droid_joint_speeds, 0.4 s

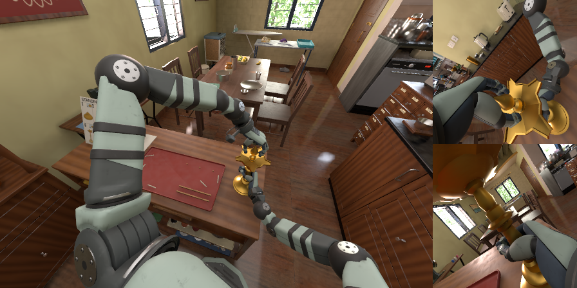R joints 62 5 54 72 -52 25 -19, 523 161 955, 17 98 -2, 98 -17 2, 0, tips 12 40 102, 17 43 106, 4 37 103, -10 38 102. L joints 140 29 29 101 9 -31 -71, 513 123 1114, -1 1 -100, -39 92 1, 42, tips 12 -12 104, 20 -67 105, 5 -67 105, -9 -34 55. Torso joints 813. Base. Head 33 46. Camera 122 45 1547, 58 37 -72, 54 -84 0

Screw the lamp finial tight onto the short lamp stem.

[0.00, 0.00, 0.00, 0.00, 0.00, 0.00, 0.00, 1.00, 0.000, 0.000, 0.000, 0.000, 0.000, 0.000, 0.000, 0.000, 0.000, 0.000, 0.000, 0.000, 0.26, -0.34, 0.17, 0.54, 0.82, 1.16, 2.03, 0.47, 0.000, 0.000, 0.000, 0.000, 0.000, 0.000, 0.000, 0.000, 0.000, 0.000, 0.000, 0.000, 0.001, 0.000, 0.000, 0.000, 0.00, 0.00]
